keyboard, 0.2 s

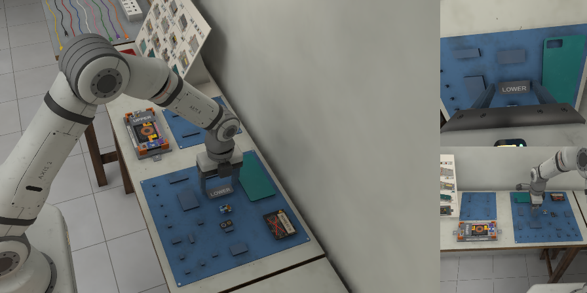R 14 939 784, -1 100 -1, 93 1 38, 81. Camera 965, 1 71 70, 100 -2 0

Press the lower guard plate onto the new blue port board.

> a1 f5
